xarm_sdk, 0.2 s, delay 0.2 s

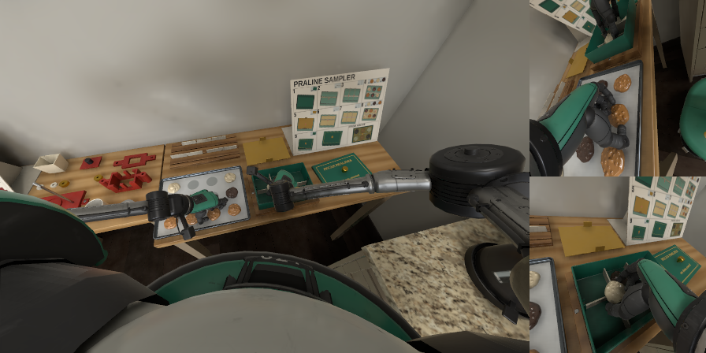R 414 25 39, 15 30 -94, 91 -41 1, 31, tips 15 15 125, 15 78 126, 6 43 74, -10 40 66, -22 39 59. L 291 225 3, -1 0 -100, -78 63 1, 30, tips 16 -16 108, 16 -78 109, 6 -44 74, -10 -40 66, -21 -39 59. Base. Head 8 56. Camera 73 10 610, 55 8 -83, 14 -99 0
right.set_servo_cartesian([414.3, 25.3, 39.4, 179.3, -19.8, 65.9])
right.set_gripper_position(271)
right.move_thumb(15.4, 15.0, 124.6)
right.move_index(14.9, 77.9, 125.8)
right.move_middle(6.5, 43.4, 74.2)
right.move_ring(-9.6, 40.1, 65.7)
right.move_little(-21.7, 39.1, 59.3)
left.set_servo_cartesian([291.3, 224.8, 3.3, 179.5, -0.6, -129.0])
left.set_gripper_position(262)
left.move_thumb(16.1, -16.0, 108.0)
left.move_index(15.8, -77.5, 108.7)
left.move_middle(6.1, -43.8, 74.3)
left.move_ring(-10.2, -40.1, 65.9)
left.move_little(-21.1, -39.2, 59.4)
base.move(0.0, 0.0, 0.0)
head.move(7.9, 55.6)

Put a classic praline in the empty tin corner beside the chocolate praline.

right.set_servo_cartesian([414.4, 25.2, 39.5, 179.3, -19.8, 65.9])
right.set_gripper_position(221)
right.move_thumb(15.3, 17.4, 123.6)
right.move_index(14.9, 71.9, 125.8)
right.move_middle(6.5, 43.4, 72.2)
right.move_ring(-9.6, 40.1, 63.6)
right.move_little(-21.4, 39.2, 58.8)
left.set_servo_cartesian([291.5, 224.1, 0.0, 179.5, -0.5, -129.0])
left.set_gripper_position(186)
left.move_thumb(16.4, -21.9, 106.1)
left.move_index(16.0, -71.7, 107.8)
left.move_middle(6.2, -43.8, 74.3)
left.move_ring(-10.3, -40.4, 65.5)
left.move_little(-21.6, -39.0, 59.6)
base.move(0.1, -0.1, 0.0)
